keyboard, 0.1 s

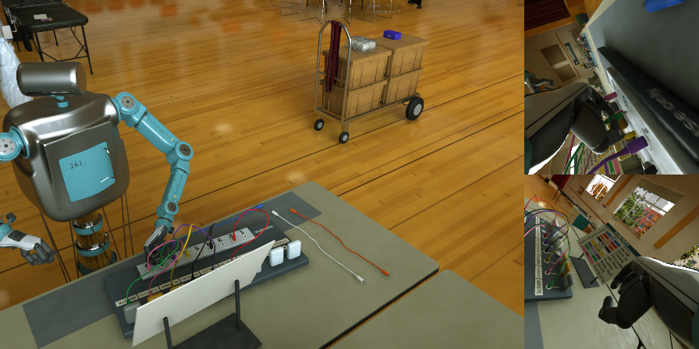R -641 951 1009, 36 93 -11, 89 -37 -27, 9, tips 17 30 106, 18 64 108, 7 43 74. L -366 1174 1257, 49 42 -76, 84 -1 54, 1, tips 19 -34 106, 19 -55 108, 7 -45 62. Base. Camera 1244, 0 53 85, 100 0 0

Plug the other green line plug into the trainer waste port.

L> f2 w1 x1 thumb 0 2 1 index -1 -1 1
